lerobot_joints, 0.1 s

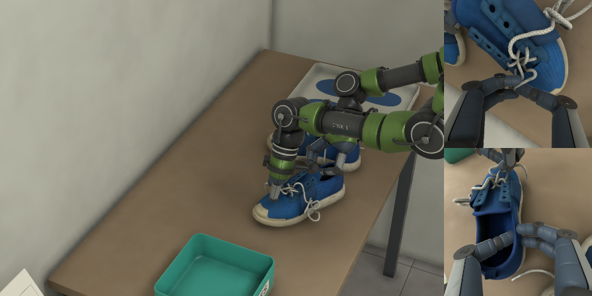R joints -11 8 57 56 -81 12, 485 18 57, 37 56 -74, 83 -56 0, 1, tips 0 -10 129, 12 6 129, -12 10 130. L joints -11 11 69 -19 -81 -57, 547 128 71, 25 -33 -91, -22 90 -38, 0, tips 0 5 129, 12 -3 130, -12 -4 130. Torso joints 822. Base. Camera 23 1438 1213, 37 -72 -59, -89 -45 -1
{"right_j1.pos": -11.1, "right_j2.pos": 8.2, "right_j3.pos": 57.3, "right_j4.pos": 55.7, "right_j5.pos": -81.2, "right_j6.pos": 11.5, "right_grip.pos": 1, "right_thumb_x.pos": 0.0, "right_thumb_y.pos": -9.6, "right_thumb_z.pos": 128.8, "right_index_x.pos": 11.5, "right_index_y.pos": 6.2, "right_index_z.pos": 129.1, "right_middle_x.pos": -11.5, "right_middle_y.pos": 10.4, "right_middle_z.pos": 130.0, "left_j1.pos": -11.1, "left_j2.pos": 10.6, "left_j3.pos": 68.6, "left_j4.pos": -19.4, "left_j5.pos": -80.6, "left_j6.pos": -56.8, "left_grip.pos": 0, "left_thumb_x.pos": 0.0, "left_thumb_y.pos": 4.5, "left_thumb_z.pos": 128.8, "left_index_x.pos": 11.5, "left_index_y.pos": -3.5, "left_index_z.pos": 130.3, "left_middle_x.pos": -11.5, "left_middle_y.pos": -4.3, "left_middle_z.pos": 130.5, "t1.pos": 822.4, "forward.pos": 0.0, "left.pos": 0.0, "turn_left.pos": 0.0}

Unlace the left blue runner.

{"right_j1.pos": -11.1, "right_j2.pos": 8.5, "right_j3.pos": 55.4, "right_j4.pos": 55.9, "right_j5.pos": -80.0, "right_j6.pos": 10.1, "right_grip.pos": 0, "right_thumb_x.pos": 0.0, "right_thumb_y.pos": 7.5, "right_thumb_z.pos": 116.2, "right_index_x.pos": 11.5, "right_index_y.pos": -4.5, "right_index_z.pos": 122.9, "right_middle_x.pos": -11.5, "right_middle_y.pos": -3.3, "right_middle_z.pos": 121.7, "left_j1.pos": -11.0, "left_j2.pos": 11.0, "left_j3.pos": 68.3, "left_j4.pos": -19.2, "left_j5.pos": -81.1, "left_j6.pos": -57.4, "left_grip.pos": 0, "left_thumb_x.pos": 0.0, "left_thumb_y.pos": -11.3, "left_thumb_z.pos": 115.4, "left_index_x.pos": 11.5, "left_index_y.pos": 8.8, "left_index_z.pos": 121.5, "left_middle_x.pos": -11.5, "left_middle_y.pos": 9.7, "left_middle_z.pos": 121.8, "t1.pos": 821.7, "forward.pos": 0.1, "left.pos": 0.1, "turn_left.pos": 0.0}
